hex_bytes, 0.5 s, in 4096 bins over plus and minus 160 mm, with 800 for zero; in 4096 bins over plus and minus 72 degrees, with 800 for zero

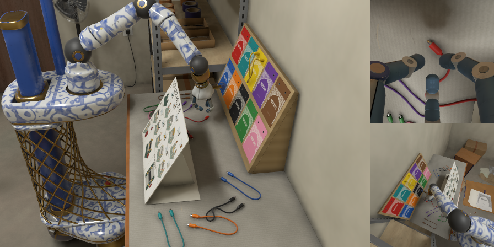R 85 893 1405, 13 95 27, -43 31 -85, 22, tips 0 -19 146, 16 9 147, -16 10 147. Base. Camera 963, 0 57 82, 100 1 0

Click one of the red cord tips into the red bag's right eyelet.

80A80A8E580082286CDA0800800800800800800800800800800800800
